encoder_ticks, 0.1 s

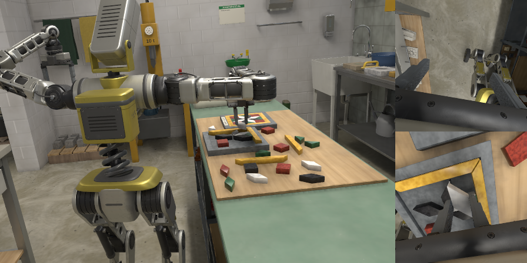R joints 93 102 -91 121 -90 92 11, 287 -442 953, 0 -1 -100, 15 -99 1, 30. L joints 169 72 -129 115 -55 115 -137, 281 339 1179, 0 0 -100, 0 -100 0, 110. Torso joints 400. Base. Camera -1105 -437 1368, 94 13 -31, 11 -99 -8
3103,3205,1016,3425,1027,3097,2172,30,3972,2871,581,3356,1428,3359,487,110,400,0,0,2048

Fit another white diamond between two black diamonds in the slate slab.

3087,3189,1020,3516,1026,3080,2261,20,3972,2872,581,3356,1428,3358,487,110,400,0,0,2048
